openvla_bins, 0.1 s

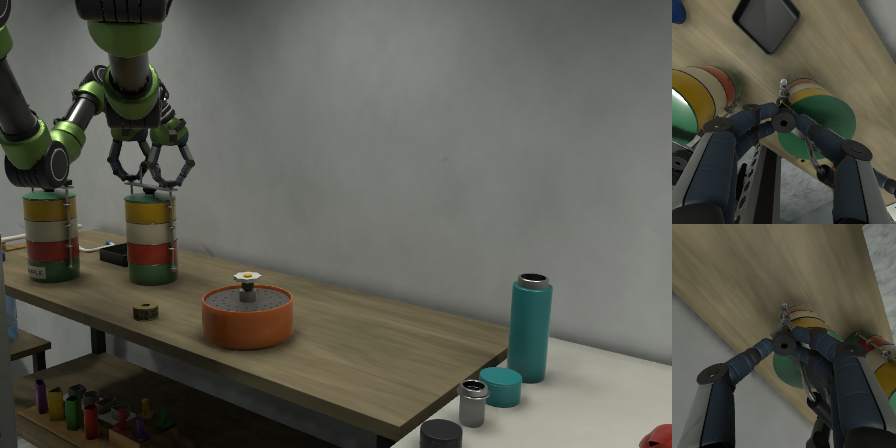R -402 -106 1695, -2 98 20, -91 6 -41, 18, tips 0 -20 144, 12 17 147, -12 15 146. L -522 -126 1779, -2 98 21, 100 2 1, 19, tips 0 20 144, 12 -15 146, -12 -16 146. Base. Camera 1322, 2 -98 -21

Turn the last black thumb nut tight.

128 128 128 129 95 120 45 128 127 128 128 129 128 128 129 128 128 128 128 129 94 122 44 128 128 128 128 127 128 128 127 128 128 128 128
